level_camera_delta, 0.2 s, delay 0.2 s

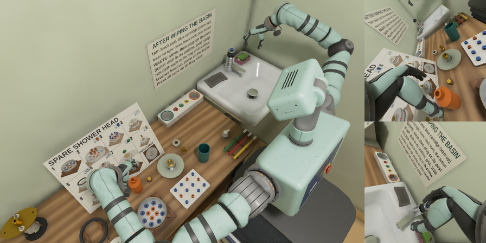R 328 654 958, 0 100 0, -89 0 45, 52, tips 12 7 105, 17 71 106, 3 71 105. L -236 823 351, 0 100 1, -28 1 -96, 77, tips 13 6 104, 20 -84 106, 5 -84 106. Base. Camera 968, -3 80 60, 100 4 0

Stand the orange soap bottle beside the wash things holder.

R500500501500500500501t501500500i500500500m500500500 L500510499499500500501t500499500i500500500m500500500 B500500500
